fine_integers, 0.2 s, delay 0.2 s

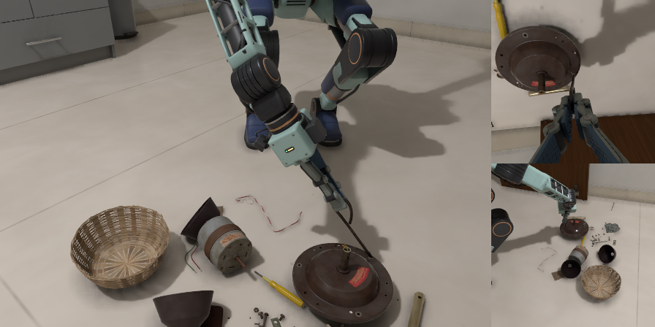R 562 -34 188, 22 56 -80, -92 39 2, 5. Camera 1139 -259 636, -85 7 -53, 8 100 0
56219,-3435,18810,-14213,21461,4898,540

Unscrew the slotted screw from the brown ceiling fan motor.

57258,-4039,17577,-15780,19939,5684,0
